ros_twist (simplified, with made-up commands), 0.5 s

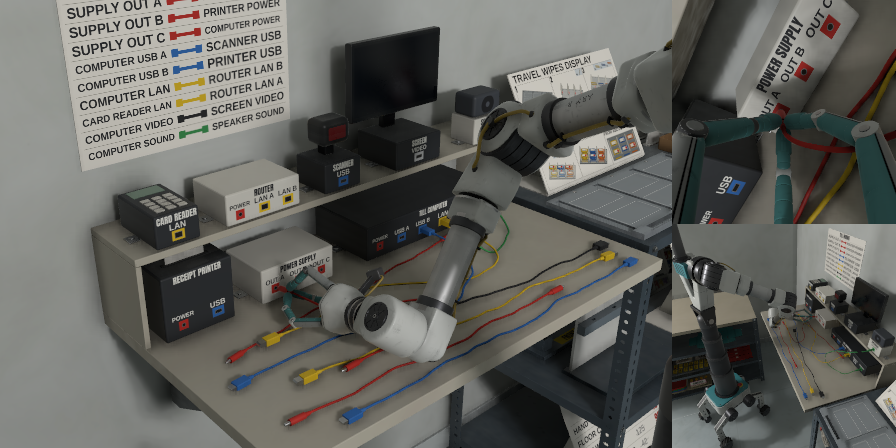R 668 -290 887, 82 -51 -25, -22 12 -97, 3, tips 0 -9 199, 6 3 199, -6 3 199. Base. Camera 107 860 1621, 35 -84 -42, -93 -38 -1

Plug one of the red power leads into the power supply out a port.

twist: {linear: {x: 0.010, y: -0.003, z: -0.010}, angular: {x: 0.00, y: -0.01, z: 0.01}}
gripper: {position: 0.000}
thumb: {thumb_x: 0.000, thumb_y: 0.000, thumb_z: 0.000}
index: {index_x: 0.000, index_y: 0.000, index_z: 0.000}
middle: {middle_x: 0.000, middle_y: 0.000, middle_z: 0.000}
cmd_vel: {linear: {x: 0.000, y: 0.000}, angular: {z: 0.000}}
